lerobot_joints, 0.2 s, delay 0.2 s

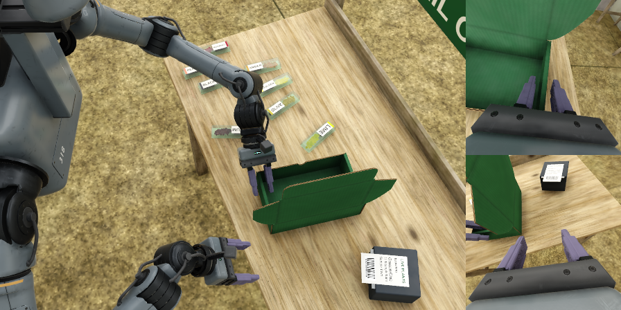R joints 8 60 -36 131 -22 -52 -103, 465 -216 161, 72 18 -67, 24 -97 0, 70. L joints 32 28 -47 84 -54 -8 -150, 509 16 65, 17 -75 -64, -98 -22 0, 32. Torso joints 473. Base. Camera 454 -551 1289, -2 48 -88, 100 0 -2
{"right_j1.pos": 8.2, "right_j2.pos": 60.0, "right_j3.pos": -36.4, "right_j4.pos": 130.6, "right_j5.pos": -22.4, "right_j6.pos": -52.1, "right_j7.pos": -103.4, "right_grip.pos": 74, "left_j1.pos": 32.5, "left_j2.pos": 28.1, "left_j3.pos": -46.7, "left_j4.pos": 83.8, "left_j5.pos": -54.3, "left_j6.pos": -8.3, "left_j7.pos": -149.9, "left_grip.pos": 34, "t1.pos": 473.1, "forward.pos": 0.0, "left.pos": 0.0, "turn_left.pos": 0.0}

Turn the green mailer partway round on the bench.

{"right_j1.pos": 8.1, "right_j2.pos": 60.0, "right_j3.pos": -36.5, "right_j4.pos": 130.6, "right_j5.pos": -22.3, "right_j6.pos": -52.1, "right_j7.pos": -103.5, "right_grip.pos": 74, "left_j1.pos": 32.6, "left_j2.pos": 28.0, "left_j3.pos": -46.8, "left_j4.pos": 83.5, "left_j5.pos": -54.3, "left_j6.pos": -8.2, "left_j7.pos": -150.0, "left_grip.pos": 13, "t1.pos": 473.1, "forward.pos": -0.2, "left.pos": 0.2, "turn_left.pos": 0.0}
